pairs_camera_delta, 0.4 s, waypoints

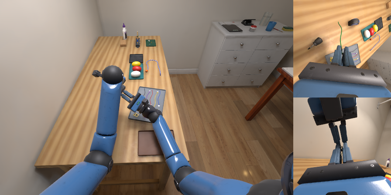R -134 -29 737, -81 -58 -2, 57 -80 21, 11. L -156 -45 736, -14 16 98, 56 -80 21, 11. Camera 707, 0 -70 -72

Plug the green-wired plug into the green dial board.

R: position x=+1 y=+2 z=+1 rotation rx=+0.0 ry=-0.1 rz=-0.3 grip=+11 | L: position x=+1 y=+0 z=+0 rotation rx=+0.2 ry=+0.1 rz=-0.1 grip=-4
